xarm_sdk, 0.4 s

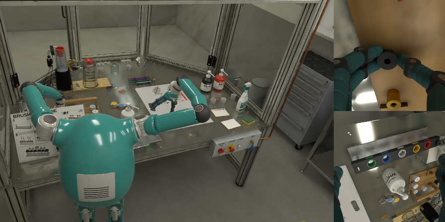R 243 -380 342, 4 41 -91, -20 90 39, 126, tips 0 -75 146, 12 74 147, -12 74 147. L 524 270 26, 0 0 -100, 100 1 0, 18, tips 0 17 145, 12 -17 147, -12 -19 147. Base. Camera -1117 -80 1334, 79 -19 -58, -16 -98 11
right.set_servo_cartesian([243.4, -380.4, 342.2, 156.7, 6.9, -170.4])
right.set_gripper_position(850)
right.move_thumb(0.0, -74.9, 145.6)
right.move_index(11.5, 73.7, 146.7)
right.move_middle(-11.5, 73.7, 146.7)
left.set_servo_cartesian([524.4, 270.2, 25.6, -179.7, 0.1, 90.6])
left.set_gripper_position(123)
left.move_thumb(0.0, 17.2, 145.2)
left.move_index(11.5, -17.1, 146.5)
left.move_middle(-11.5, -19.1, 146.6)
base.move(0.0, 0.0, 0.0)

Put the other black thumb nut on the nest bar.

right.set_servo_cartesian([243.7, -380.3, 342.6, 156.7, 6.9, -170.4])
right.move_index(11.5, 73.6, 146.8)
right.move_middle(-11.5, 73.6, 146.8)
left.set_servo_cartesian([523.9, 269.3, 42.4, -179.7, 0.0, 91.2])
left.set_gripper_position(11)
left.move_thumb(0.0, 0.9, 138.6)
left.move_index(11.5, -4.4, 142.0)
left.move_middle(-11.5, -6.5, 142.1)
base.move(0.2, 0.2, 0.0)
